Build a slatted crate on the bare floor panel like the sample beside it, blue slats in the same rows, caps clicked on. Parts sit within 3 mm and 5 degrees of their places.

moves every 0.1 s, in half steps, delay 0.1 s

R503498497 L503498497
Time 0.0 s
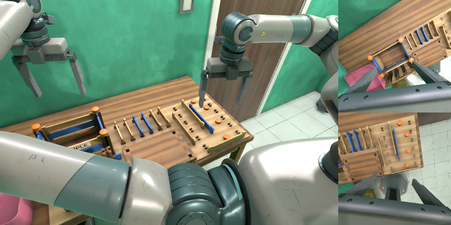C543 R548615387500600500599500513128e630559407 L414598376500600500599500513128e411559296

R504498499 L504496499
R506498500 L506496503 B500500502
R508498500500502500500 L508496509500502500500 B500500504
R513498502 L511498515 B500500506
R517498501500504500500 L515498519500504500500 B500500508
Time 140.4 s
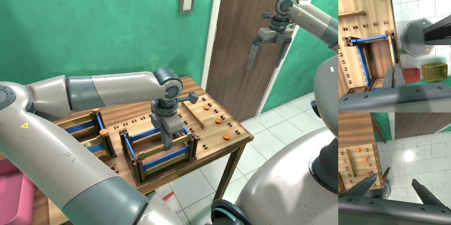C543 R609615454500600500598500521128e677580414 L501641356500600500547500412006e427564315

L499536496
L500520497
hold
L500502497
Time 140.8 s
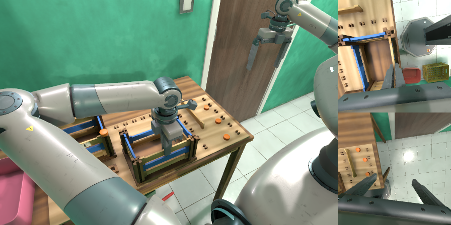C543 R609615454500600500598500521128e677580414 L500648356500600500547500412006e426568316

hold
hold
R496498496500500500460 L500500497500500500516
R489502494500498500460 L500498497
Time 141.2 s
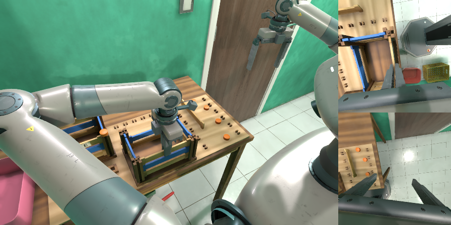C543 R609615454500600500598500521126e677580414 L500648356500600500547500412006e426569316

R474512489500498500460 L500494497
R452524484500494500460 L497488497501500501540
R426540476501492499460 L492470497501500501540
R406552469501490499467 L482452492500500500539
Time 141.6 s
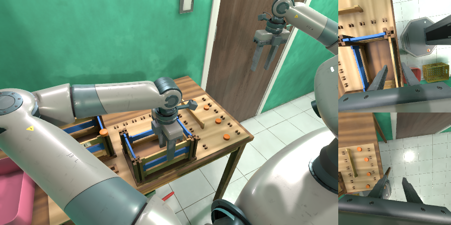C543 R605617452500600500597500523046e675581415 L500647356500600500547500412062e426568316

R391562465501488501500 L458438487
R383566461501488501500 L431436479
R378568460501488501500e421510541 L402446471e456484394
R376570460500488500500e411512542 L378456466
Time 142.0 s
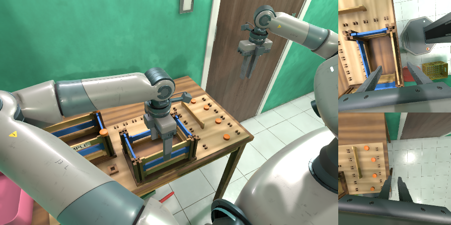C543 R588627448500600501596500529022e667582420 L494639354500600500547500412090e424565309

R376568460499488501500e406516540 L364464459
R376570460499486501500e399518539 L357470458
R377570461500486503500 L354472458
R377570461501486501500 L354474458
